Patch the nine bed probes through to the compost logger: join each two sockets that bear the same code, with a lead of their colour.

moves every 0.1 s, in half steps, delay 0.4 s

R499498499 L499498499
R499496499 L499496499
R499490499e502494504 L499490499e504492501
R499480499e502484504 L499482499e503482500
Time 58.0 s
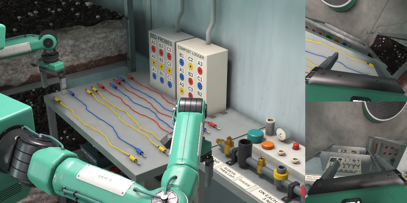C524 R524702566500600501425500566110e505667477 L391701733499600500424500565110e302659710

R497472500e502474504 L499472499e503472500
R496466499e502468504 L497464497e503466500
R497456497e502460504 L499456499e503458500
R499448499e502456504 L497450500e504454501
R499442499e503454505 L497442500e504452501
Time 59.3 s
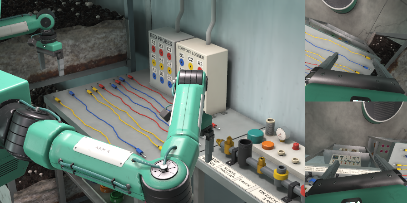C524 R524679566500600500425500566110e505644477 L392678733499600500424500565110e302636710

R499452499e502454504 L496450499e503452500
R497452497e502454504 L497452500e504452501
R497450497e502454504 L499452499e504452501
R497450500e503456505 L499452499e504454501
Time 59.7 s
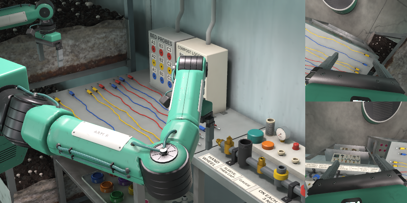C524 R524669566500600500425500566110e505635477 L392669733499600500424500565110e302627710

R499452499e503456505 L499452499e504454501
R499452499e502456504 L499452499e504454501
R499450499e502454504 L499450499e504454501
R497448500e503454505 L497450497e504452501
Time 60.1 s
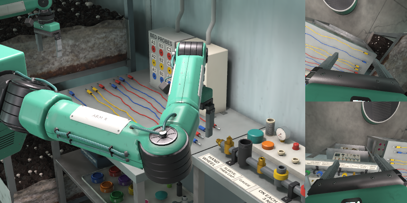C524 R524659566500600500425500566110e505625477 L392659733499600500424500565110e302617710

R496450499e503456505 L496450499e504452501
R497454497e502458504 L497452500e504454501
R499454499e502456504 L499454499e504456501
R499452499e503454505 L499452499e504454501
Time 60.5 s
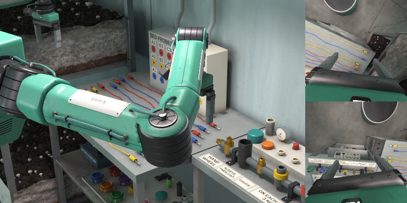C524 R524649566500600500425500566110e505614477 L392649733499600500424500565110e302607710

R499454499e502456504 L499454499e504454501
R497456497e502456504 L499456499e503456500
R497462497e501458501 L497462497e503458500
R497470500e502466504 L496472499e503466500
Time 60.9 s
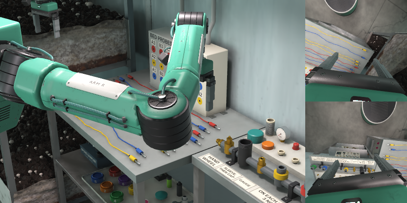C524 R524639566500600500425500566110e505605477 L392639733499600500424500565110e302597710

R497478500e503478505 L497480500e504478501
R499488499 L499488499e504488501
Le504498501
hold
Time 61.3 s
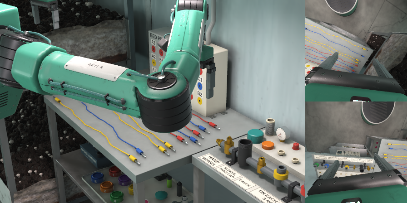C524 R524631566500600500425500566110e505596477 L392631733499600500424500565110e302588710

hold
R496496499
hold
R488502513504498498500 L501506493503500497500
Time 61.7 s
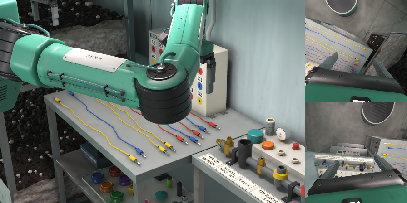C524 R524629566500600500425500566110e505594477 L392629733499600500424500565110e302587710

R474512535508496494500 L506516481507500493500
R458520559514492491500 L512530468512500489500
R446526578518490489500 L519540458516500485500
R438528590521488489500 L523548451519500482500
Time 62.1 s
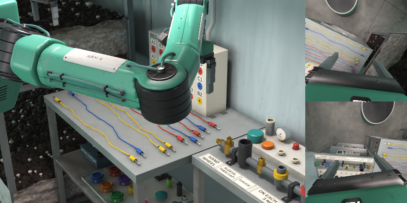C524 R524629566500600501425500566110e505594477 L392629733500600500424500565110e302587710

R436530593521488489500 L525550448522500482500
R437528591521488489500 L525552448522500482500
R438528590522488487500 L527552449519500482500
R437530589522488487500 L525550448519500482500
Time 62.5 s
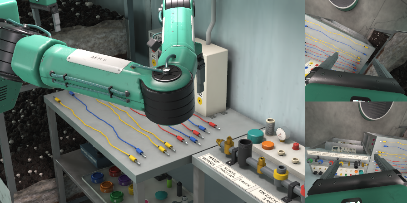C524 R515634580506599511421498561110e509599484 L395636726508599510424500565110e298591709

R436530590521488489500 L525550445522500482500e506520503
R437528591521488489500 L525550445522500482500e513524504
R437528591522488487500 L527550446520502480500
R436528590522488487500 L527550446520502480500
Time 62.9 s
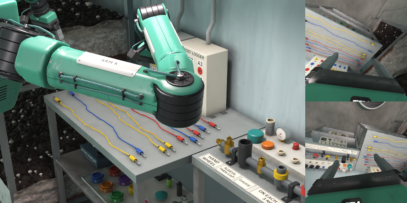C524 R502641599513596526416497554110e514608497 L401648716520595524424500565110e297596708

R436528590522488487500 L524550446522500482500
R437528589522488487500 L523546448520500483500
R437528589521488489500 L524544449519500482500
R445522577518488489500 L520538456516500485500
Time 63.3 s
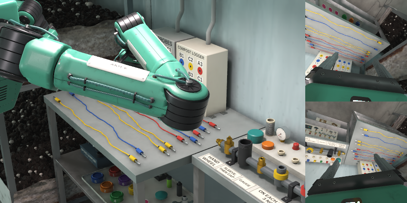C524 R490647619518589541411497546110e516619515 L407659705533586538424500565110e300603709

R454516561515490492500 L514528467513500488500
R471510536510494495500 L509516478
R488504513 L502504489503500497500
R497500500501500499500
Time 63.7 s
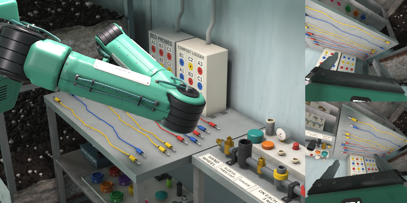C524 R477653638521581555407499538110e513630533 L412669694543575550424500565110e307614708

R500498497
hold
hold
hold
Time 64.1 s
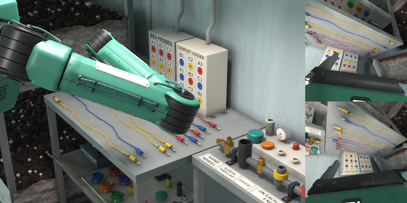C524 R472656645522577560406500534110e512633537 L414672691546571553424500565110e309617708

R500496497
hold
hold
hold
Le496510496
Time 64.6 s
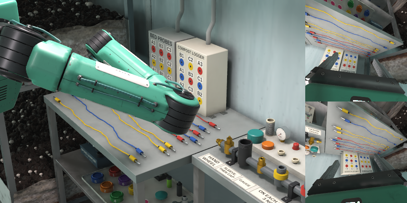C524 R472656645522577560406500534110e512633537 L414672691546571553424500565110e309617708

Re496508499 Le486536485
Le479556479
L497498497e479566473
Le480568469
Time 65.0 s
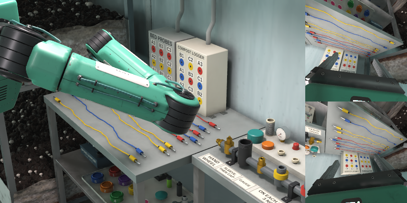C524 R472655645522577560406500534110e512633537 L414671691546571553424500565110e309618708

Le482568466
Le485566463
L499498499503500500500e488566460
Le490568457
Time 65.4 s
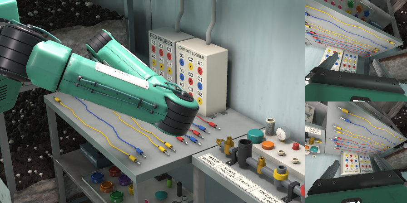C524 R472655645522577560406500534110e511634537 L413671691546571553424500565110e305630702

Le493570454
Le496570448
Le500570443
Le503570436
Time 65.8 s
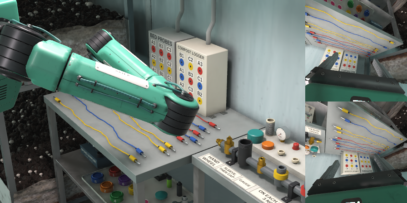C524 R472655645522577560406500534110e511634537 L413671691546571553424500565110e302644694

Le509570433
Le513570428
Le517570424
Le522566418
